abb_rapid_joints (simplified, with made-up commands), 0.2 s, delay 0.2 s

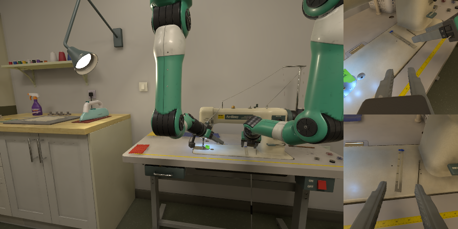R joints -31 -5 92 -37 -47 -130, 394 -88 69, 78 -5 -62, -6 -100 0, 48. L joints 0 -17 104 49 -49 -62, 332 61 99, 63 -57 -53, -67 -74 0, 24. Torso joints 337. Base. Camera -492 37 365, 94 32 -15, 32 -95 -2
T_ROB_R: MoveAbsJ [-30.9,-5.2,91.9,-36.9,-47.1,-129.6], v10, fine, tool0;
T_ROB_R: g_MoveTo 48.0;
T_ROB_L: MoveAbsJ [-0.1,-16.5,103.8,48.7,-49.0,-62.0], v10, fine, tool0;
T_ROB_L: g_MoveTo 23.7;
Set_torso [336.9];
Set_base [0.0,0.0,0.0];

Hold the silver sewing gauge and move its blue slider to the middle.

T_ROB_R: MoveAbsJ [-28.4,0.9,76.0,-44.2,-37.2,-121.4], v400, fine, tool0;
T_ROB_R: g_MoveTo 27.0;
T_ROB_L: MoveAbsJ [-0.1,-16.5,103.7,48.8,-48.9,-62.1], v10, fine, tool0;
Set_base [0.0,0.1,0.0];
